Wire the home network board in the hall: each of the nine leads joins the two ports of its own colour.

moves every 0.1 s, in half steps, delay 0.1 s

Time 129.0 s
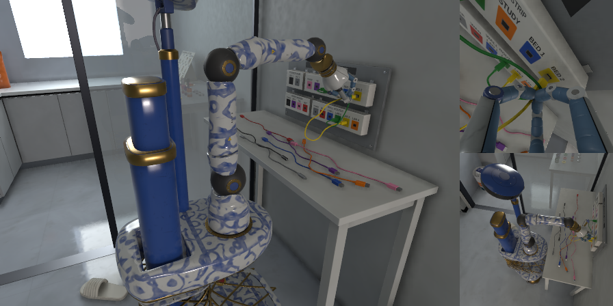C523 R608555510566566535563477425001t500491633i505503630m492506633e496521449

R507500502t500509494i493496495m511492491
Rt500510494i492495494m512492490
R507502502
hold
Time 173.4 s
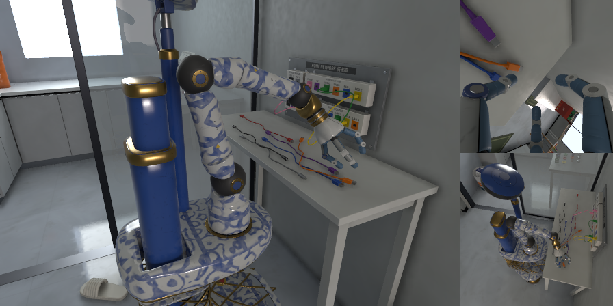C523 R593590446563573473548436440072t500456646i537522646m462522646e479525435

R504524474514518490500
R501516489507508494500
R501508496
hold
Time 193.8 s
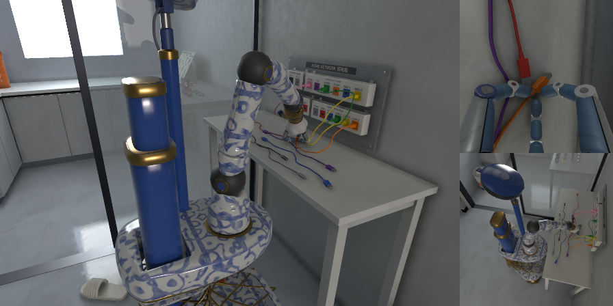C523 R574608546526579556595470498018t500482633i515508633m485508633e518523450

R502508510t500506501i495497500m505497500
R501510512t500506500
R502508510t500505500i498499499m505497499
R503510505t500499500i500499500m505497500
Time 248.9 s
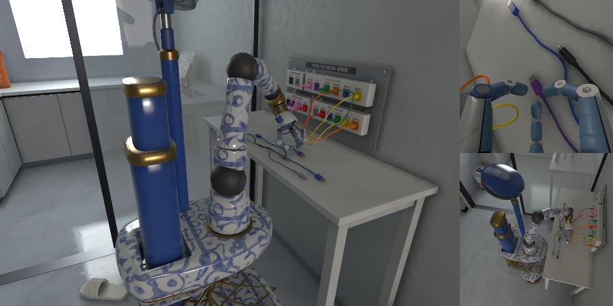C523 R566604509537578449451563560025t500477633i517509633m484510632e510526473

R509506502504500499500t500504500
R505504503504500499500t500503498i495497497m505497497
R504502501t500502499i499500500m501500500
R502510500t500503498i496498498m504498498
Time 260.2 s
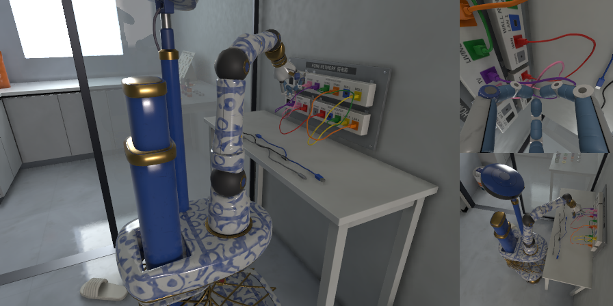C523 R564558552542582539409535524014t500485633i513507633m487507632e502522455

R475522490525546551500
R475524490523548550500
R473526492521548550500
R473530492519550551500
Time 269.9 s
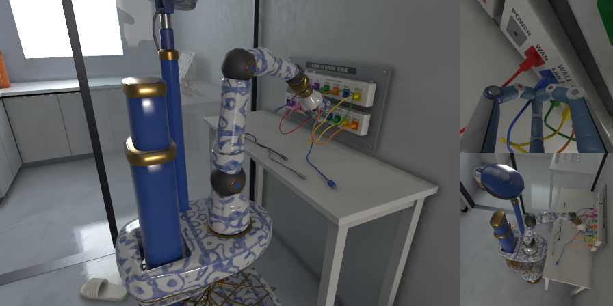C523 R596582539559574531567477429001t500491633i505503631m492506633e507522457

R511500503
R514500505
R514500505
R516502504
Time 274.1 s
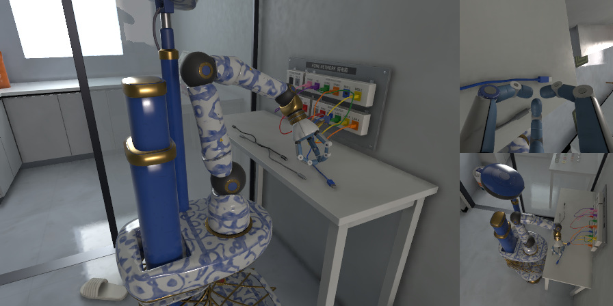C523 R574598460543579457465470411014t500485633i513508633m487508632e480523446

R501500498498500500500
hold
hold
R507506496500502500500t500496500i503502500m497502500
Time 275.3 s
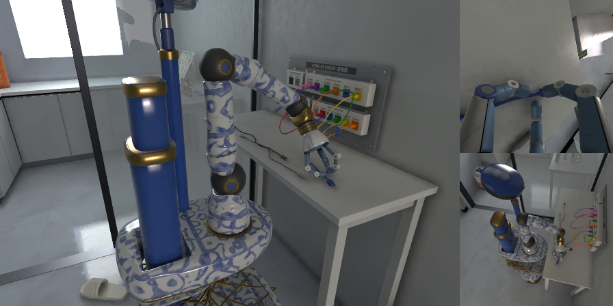C523 R581607457538579452457469415021t500481633i516509633m484509632e493521450

R504514499
R501508498
hold
hold
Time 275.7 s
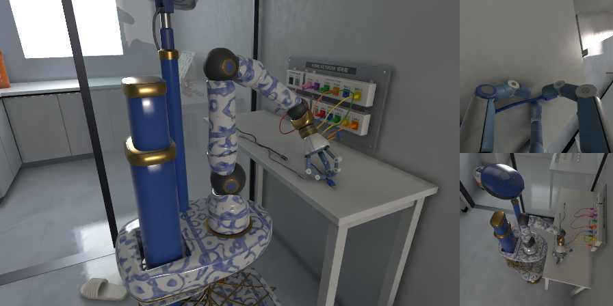C523 R581609457538579452457469415020t500482632i516509633m484509632e495521451

R499504490t500497501i502501500m498501501
R499504482
R499504478t500497501
R500506477m498501500
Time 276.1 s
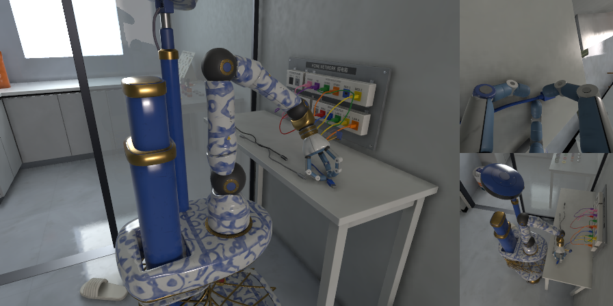C523 R581609455538579453457470415024t500480632i517510633m483510633e494521451

R500506475m498501500
R500506477m498501500
R500506484
R499506490
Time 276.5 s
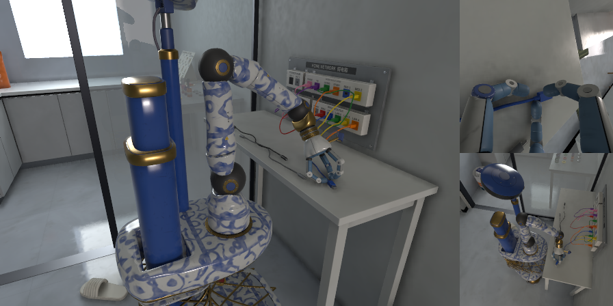C523 R581609451538579453457470415025t500479632i517510633m483510632e492521450

hold
hold
R500496492
R499490488t500501501
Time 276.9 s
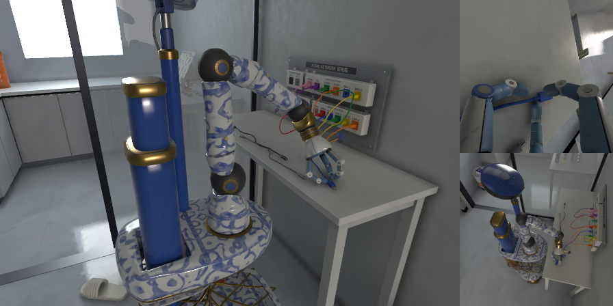C523 R581609451538579453457470415026t500479633i517510633m482510632e492522450

R500490484t500501500
R500496484m501500500
R501506489
R501514496
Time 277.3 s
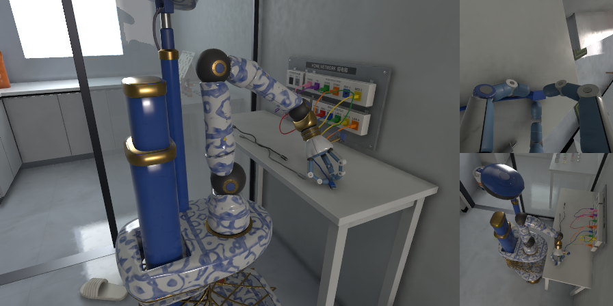C523 R581608447538579452457469415026t500479633i517510633m482511633e490522450

R500512500
hold
hold
R498508500t500504500i495497499m504497500
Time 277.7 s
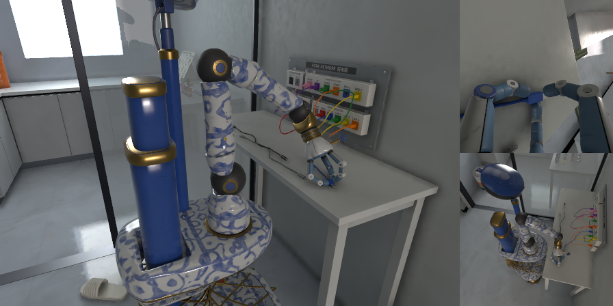C523 R581609448538579452456470415024t500481632i517510633m482511632e491522450

R496510501
R496510501498500500500t500499501i496497500m499499500
Ri496497500
Rt500497501i496498501
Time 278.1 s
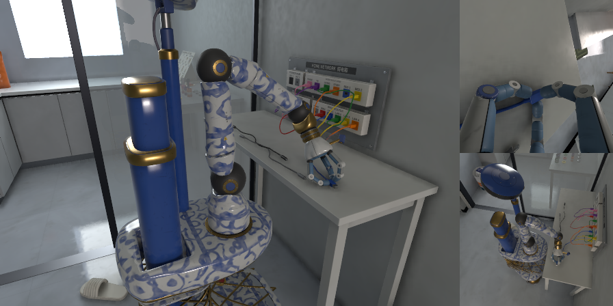C523 R581609448539579452456470415018t500484632i513508632m485511633e491522450

Ri496498500
Ri495498500
Ri495497500
R496506501t500501500i498499498m500498499
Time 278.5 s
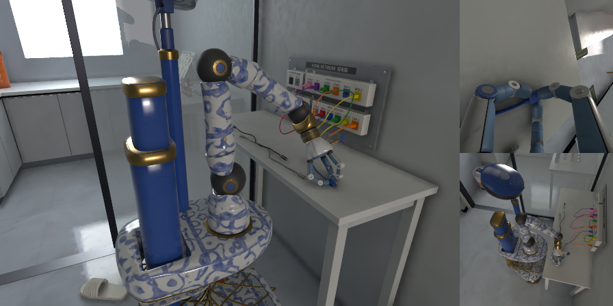C523 R581609448538579452456470415015t500483632i509506633m485511632e491522450

R498502500t500503499i496498496m503496498
R498496500m503497498
R498488499t500503499i497498498m504497498
R500476500t500503499i497498499m504497498
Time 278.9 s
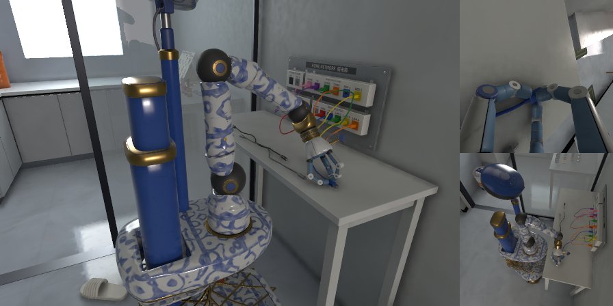C523 R581609448538579452456469415011t500484631i506504630m485510631e490522450

R500472500t500504498i497498499m504497498
R500476500i498499500m503497499
R500484500m504496498
R502492500t500505498i498499499m505495497
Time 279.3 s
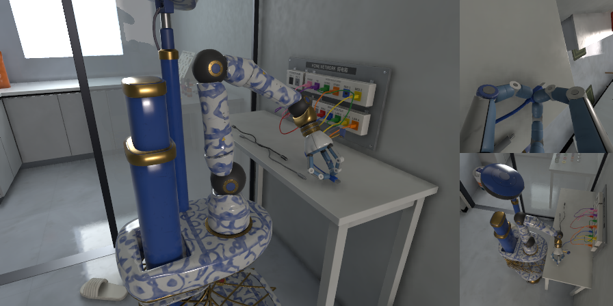C523 R581604448538579452456469415009t500485632i504502629m486510632e488522449

Rt500505497i497498498m506495496
hold
Ri498499499m506494496
Ri499500500m505494496
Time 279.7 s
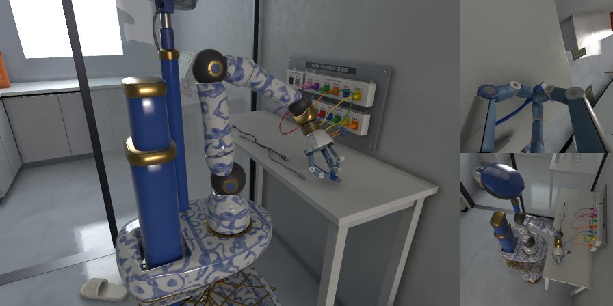C523 R581603448538579452456469415007t500485632i503501629m487510632e488522449

hold
hold
R500506500
R500516500
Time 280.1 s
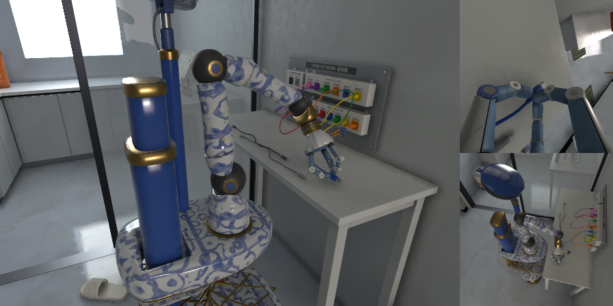C523 R581603448538579452456469415007t500485632i503501629m487510632e488522449

R500524500
R498528500
R500520500
R500510500t500506496m505493495
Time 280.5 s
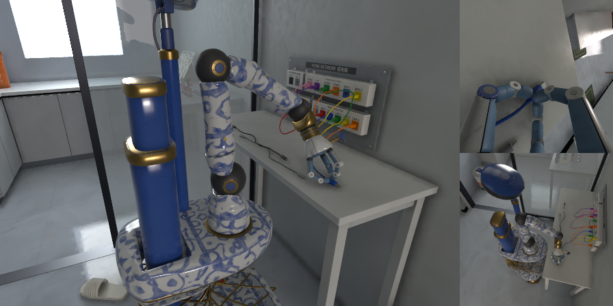C523 R581608448538579451456469416007t500485632i503501629m487510632e490522450

hold
R500502500
Ri500500501m505492495
hold
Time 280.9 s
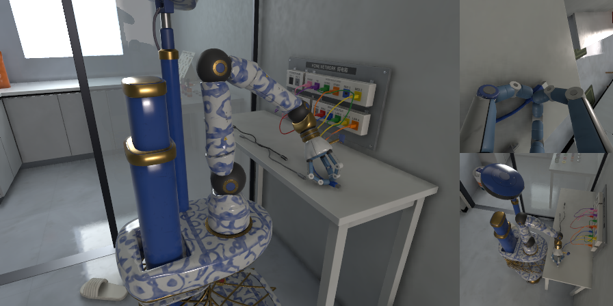C523 R581609448538579452456469416007t500485632i502501629m487510632e490522450

Rt500505497m504494496
Rt500502498m502497498
Rt500499500i501500500m499500500
Ri501501500m499501500
Rt500498500i502501500m498501500
Rt500497500i503502500m497502500
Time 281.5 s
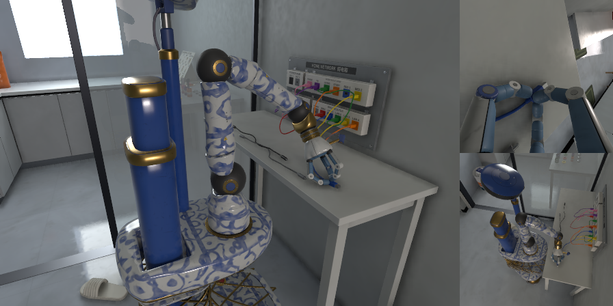C523 R581609448538579452456469415009t500484632i503502629m486511632e490522450

hold
Ri503502501m499500500
Rt500501500i508505502m500498500
Ri508504502m502497500
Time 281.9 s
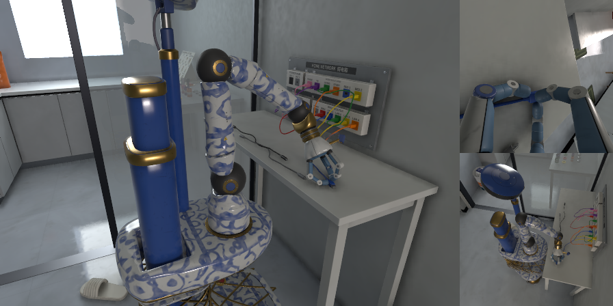C523 R581609448538579452456469415015t500481632i506504629m484512632e490522450

hold
hold
Ri501501501
hold
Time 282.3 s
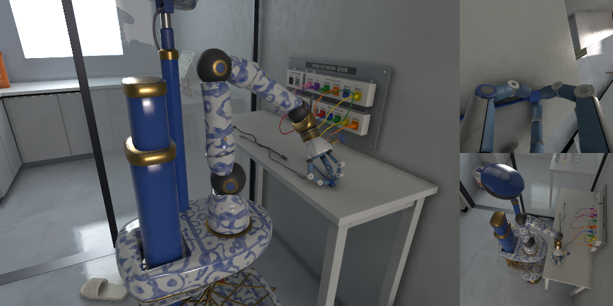C523 R581609448538579452456469415018t500482632i513507631m485510632e490522450

hold
hold
R500494502
R501488506m501499500
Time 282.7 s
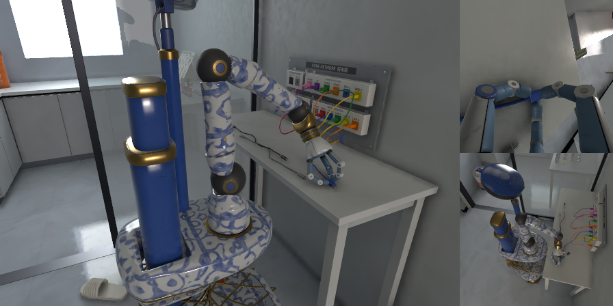C523 R581609448538579452456469415018t500482632i513508631m485510632e490522450

R501490510t500501500
R503498512
R502508508
R500514502
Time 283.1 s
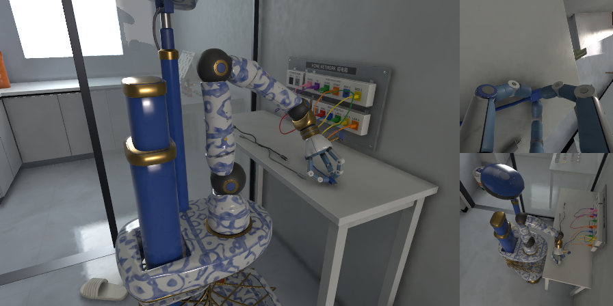C523 R581608450538579452456469415018t500482633i513508631m485510633e491522450

R500510500
R500504500
Rm501499499
hold
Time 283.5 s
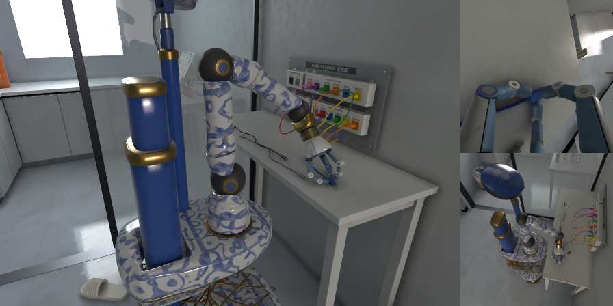C523 R581609450538579452456470415017t500483632i513508631m486510633e492521450

Ri499499501m500498499
R498506500i497498501m500498500
R498508500
R498508500i496498500
R498510500i496498500m499498500
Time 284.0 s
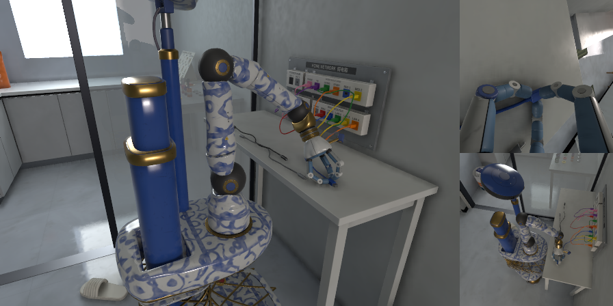C523 R581609450538579452456470415016t500484632i511507632m486510633e492521450

Ri496498500
R498508500i496498500
R498506500t500502500i497498498m503495498
R498502500t500503499i496497497m504495497
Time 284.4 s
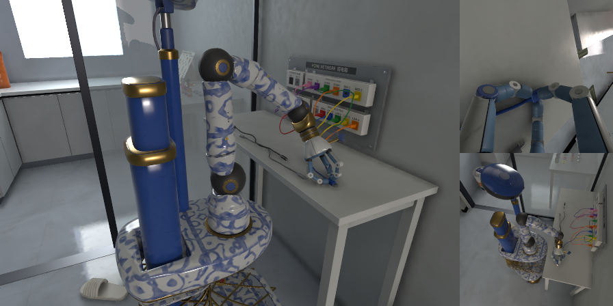C523 R581609451538579452456470415014t500484632i509505633m486511633e492521450

R498496499
R498488499t500503498
R500476500t500505497i496498498m505495496
R500472500t500506497m506495496
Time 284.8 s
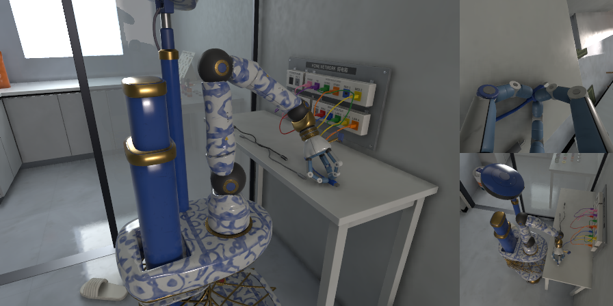C523 R581608451538579452456469415010t500484632i506503630m487510632e491522450

R500476500t500504498i499500500m504495498
R500484500t500505497i499499499m505495496
R502490500t500506496i499499499m506493495
Rt500505497m505494496
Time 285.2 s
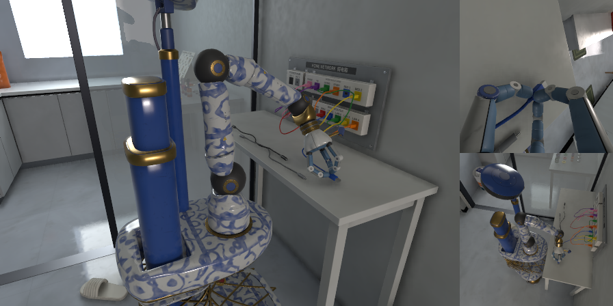C523 R581603451538579452456469415008t500485632i504502629m487510633e489522449

Ri498499499
Rt500506496m506493495
R499500502
R497490511500494500500
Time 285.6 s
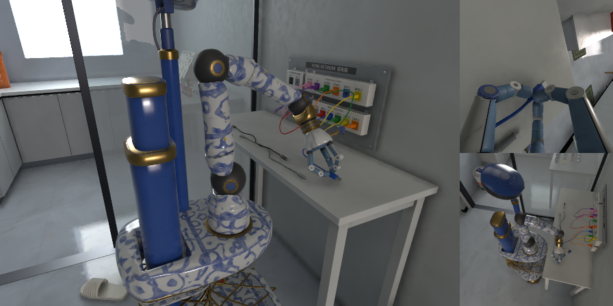C523 R581603451538579452456469415008t500485632i503502629m487510633e489522449

R494476524502486501500
R488454544503476503500
R485434564503464503500e461508475
R484424576503456503500t500507495i498499498m507492494
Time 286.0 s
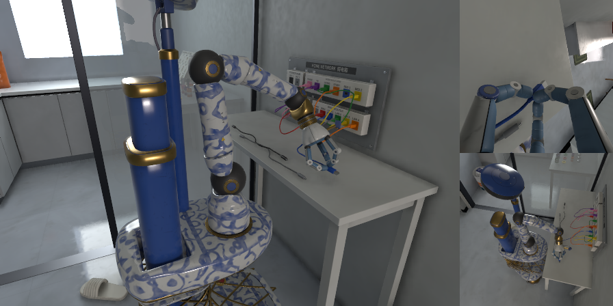C523 R580598456542580456465470411008t500485632i503502629m487510633e484523448

R483422579503454503500t500508495i497498498m508492494
R481422581503452503500t500509494i496498497m509491493
R483422581503448503500
R488424583500448502500i497498499
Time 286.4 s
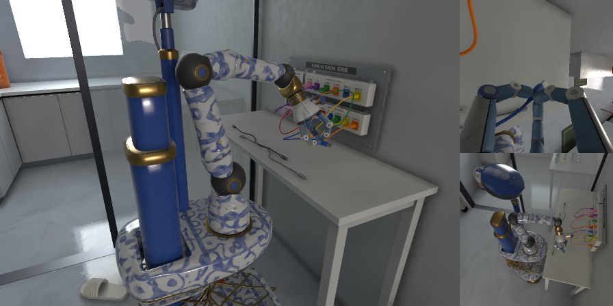C523 R576581473552581474497471404007t500485632i503501628m487511633e477524442

R493428586500448500500i498499500
R500434591501448496500
R510438590502446491500
R528454588501446487500t500509493i500500501m509490492
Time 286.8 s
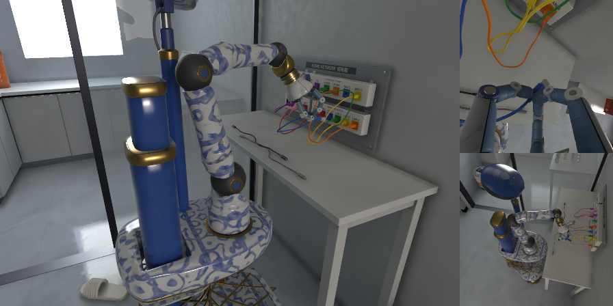C523 R574566492558581495533471410006t500486632i501501627m488511633e479524439

R548472583502448483500
R569490577506450482500
R583496568508454482500
R582492556508466483500i501500502m508489491
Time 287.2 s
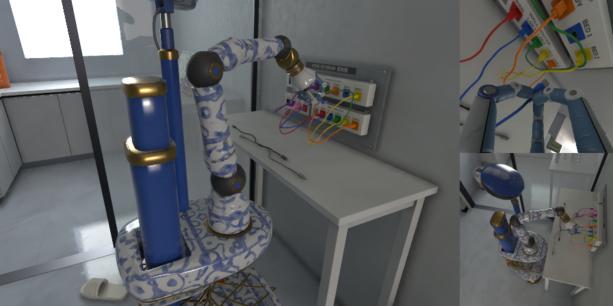C523 R583559511563575520561467428006t500486632i501501627m488511633e486522441

R570482542507478488500
R550480527504488493500
R533484514
R517488508t500508494i503501504m507489493
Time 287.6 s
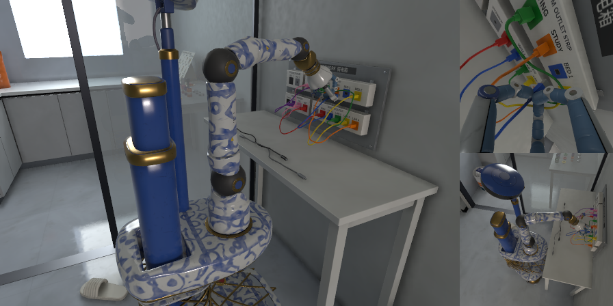C523 R598556521564569534571464439006t500486632i501501627m488511633e496521446

Rt500507494i505502505m505490493
R502498500
Ri502501502m505490494
Ri499500500
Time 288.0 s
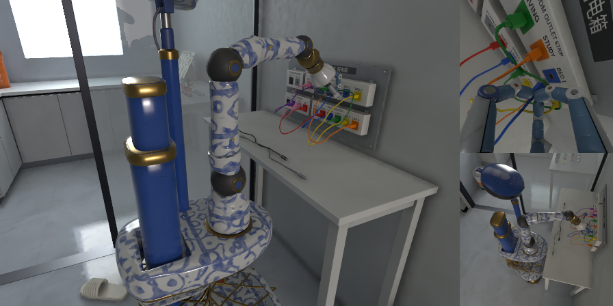C523 R600554522565568535571464439008t500486632i505502631m488511633e497521448

Rt500505496i498499497m504491495
Rt500506496i497499496m505490494
R500502500i497499497
R500504502t500504498i500501500m503492497
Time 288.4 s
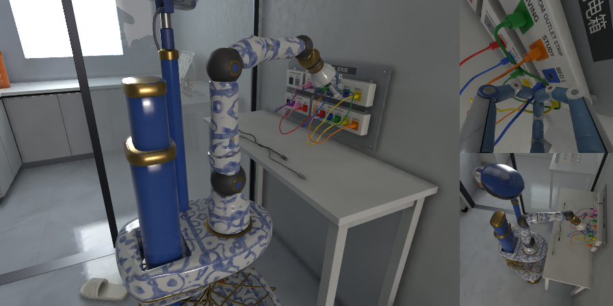C523 R600554522565568535571464439008t500486631i504502629m488511633e497521448

R502508501499502502500i501500501
R507510504496510509500
R512508507496520516500
R517500508494522516500
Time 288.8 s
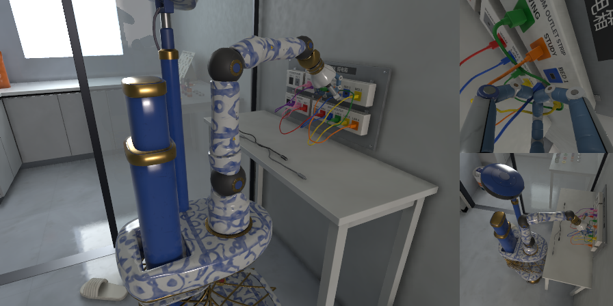C523 R601556522564570532570465437008t500485632i503502629m487510633e499521449

R516492506495520514500
R510488506498512509500
R507490502t500504498i499500500m505495496
R509494502
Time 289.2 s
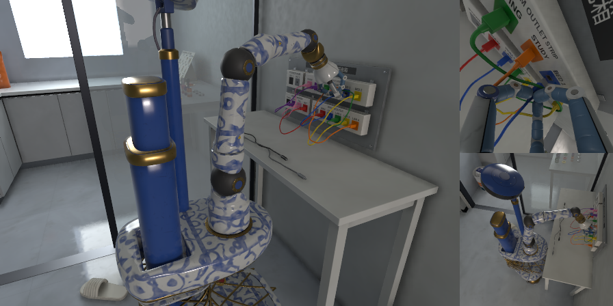C523 R603555523560577521564470429008t500485632i504502629m487510633e507522455

R514498505
R512498505
R507500502
Rt500505498i499499500m505493496
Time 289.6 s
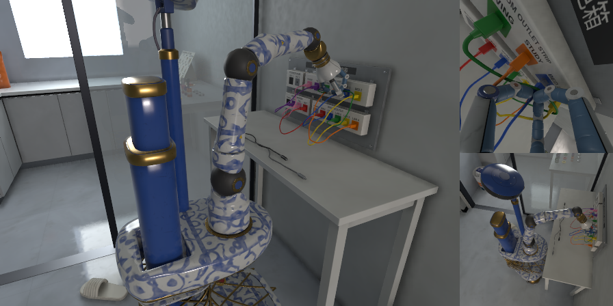C523 R605554524560577521564470429007t500485632i503502629m488511633e509522457

Rt500506497i498499499m506493495
R502500501t500507496i497498498m508492494
Rt500508495i496498497m509491493
Rt500509495i496498497m510490492
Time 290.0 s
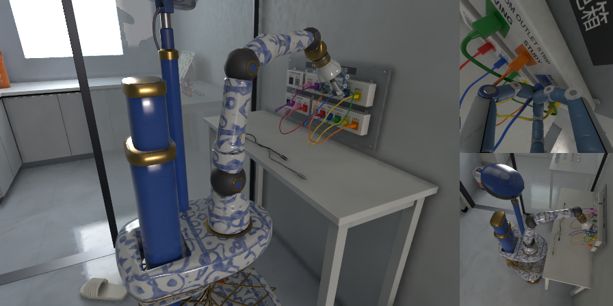C523 R606554524560577521564470429006t500485633i501501628m488511633e509522457

Ri497498498
Rt500509495
Rt500510494i498499499m509489492
hold
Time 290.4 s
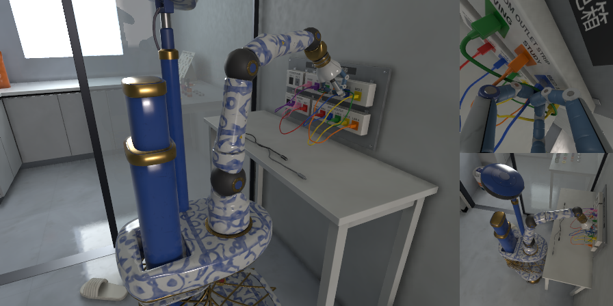C523 R606554524560577521564470429005t500486633i498499626m491512632e509522457

R505500503t500514491i494496495m514485487
R509500504t500517488i491494491m517483483
R512502505m518483483
R512502505t500517488i495496496m516481483
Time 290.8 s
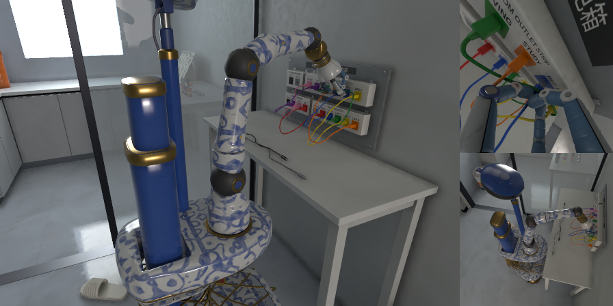C523 R606554525560577521564470429008t500487633i493497622m493514631e510522457

R509500504t500511493i499500505m512489489
R509500504t500512492i498500504m513489487
R511502503t500509494i501501507m510491491
R511502503t500507496i504503508m506493494
